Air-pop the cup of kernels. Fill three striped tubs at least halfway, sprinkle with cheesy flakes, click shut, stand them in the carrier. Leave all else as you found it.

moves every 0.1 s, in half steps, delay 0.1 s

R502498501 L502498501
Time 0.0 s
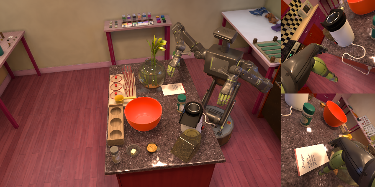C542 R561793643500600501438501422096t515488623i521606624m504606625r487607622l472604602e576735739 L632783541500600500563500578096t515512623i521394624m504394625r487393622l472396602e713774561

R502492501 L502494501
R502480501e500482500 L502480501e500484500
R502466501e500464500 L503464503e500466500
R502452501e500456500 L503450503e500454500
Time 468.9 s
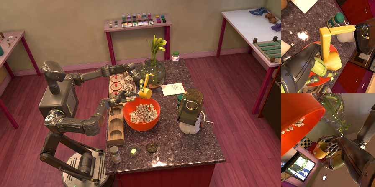C542 R472770545598487484517510598042t515519624i524575625m506576625r490540566l479539559e413746459 L494768553522535409451423459067t517494625i521412626m504411625r487410621l472415609e414767626

hold
L496498502500500500500
hold
R498498496
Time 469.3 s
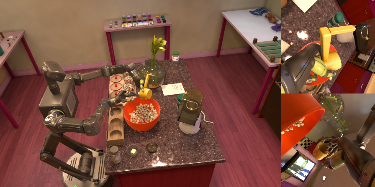C542 R472770545598487484517510598042t515519624i524575625m506576625r490540566l479539559e413746459 L494768553522534409452422459067t517494625i521412626m504411625r487410621l472415609e414767626

R496498495
L497498500
hold
R498498499
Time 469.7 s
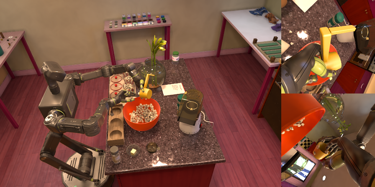C542 R472770545598487484517510598042t515519624i524575625m506576625r490540566l479539559e413746458 L494768553522534409452422459067t517494625i521412626m504411625r487410621l472415609e414767626

hold
R504498498
R512498496
R525498496501502498500
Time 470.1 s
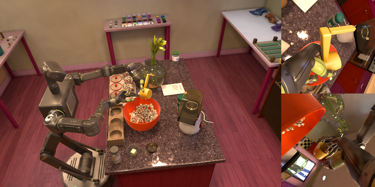C542 R473770545598487484517510598042t515519624i524575625m506576625r490540566l479539559e413746458 L494768553522534409452422459067t517494625i521412626m504411625r487410621l472415609e414767626

R538498495
R545496495
R542494495e503500507
R533494494
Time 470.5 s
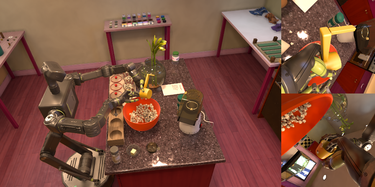C542 R481770544598487483518509598042t515519624i524575625m506576625r490540566l479539559e413748458 L494768553522534409452422459067t517494625i521412626m504411625r487410621l472415609e414767626

R521494495 L496496499
R510496497
R501496498
hold
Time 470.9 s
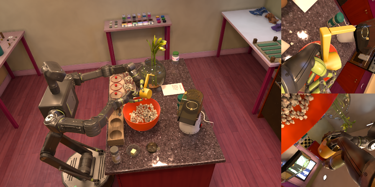C542 R487769543598487483518509598042t515519624i524575625m506576625r490540566l479539559e414748459 L494768553522534409452422459067t517494625i521412626m504411625r487410621l472415609e414767626

hold
hold
Rt501508501i498497501m498496501
Rt501511500
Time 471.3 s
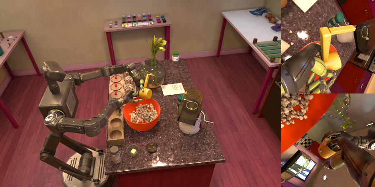C542 R487769543598487483518509598042t515519624i524575625m506576625r490540566l479539559e414748459 L494768553522534409452422459067t517494625i521412626m504411625r487410621l472415609e414767626

Rt502517497i498497501m498496501
Rt502517496i499496500m499496500
Rt502516495i499495500m500495500
Rt502515495i499495500m500495500
